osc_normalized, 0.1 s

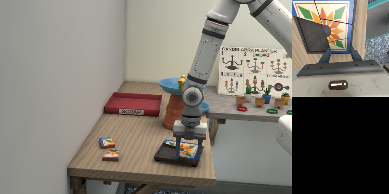R 479 -76 33, 0 0 -100, -97 26 0, 60. Camera 730 1121 597, -8 -96 -28, -100 7 3

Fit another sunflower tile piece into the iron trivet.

[0.000, 0.000, 0.000, 0.000, 0.000, 0.000, -0.28]
